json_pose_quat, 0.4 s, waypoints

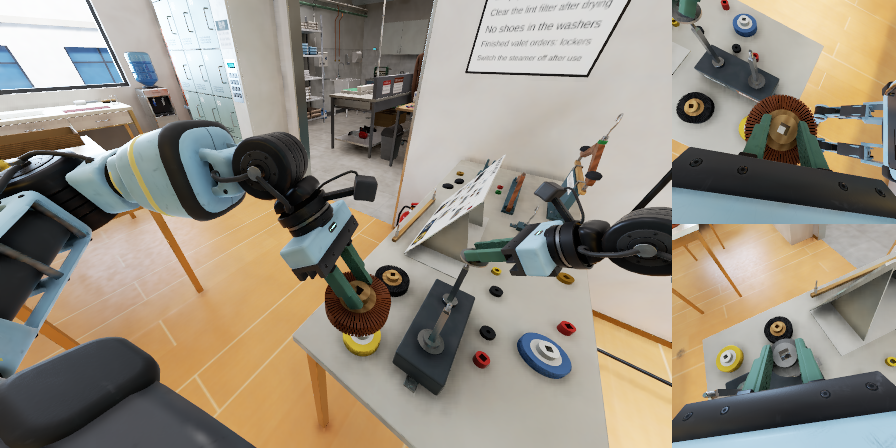R 609 -92 1012, 38 65 -66, 87 -49 1, 31. L 399 89 1049, -1 -57 -82, -100 1 0, 35. Base. Camera 195 36 1323, 73 32 -60, 40 -92 0
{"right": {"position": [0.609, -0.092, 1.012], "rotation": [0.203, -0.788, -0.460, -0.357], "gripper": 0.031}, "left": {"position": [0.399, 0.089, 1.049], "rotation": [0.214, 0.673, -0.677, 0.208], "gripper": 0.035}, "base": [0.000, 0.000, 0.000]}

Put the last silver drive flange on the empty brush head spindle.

{"right": {"position": [0.612, -0.088, 0.931], "rotation": [0.203, -0.787, -0.459, -0.359], "gripper": 0.019}, "left": {"position": [0.398, 0.089, 1.050], "gripper": 0.023}}
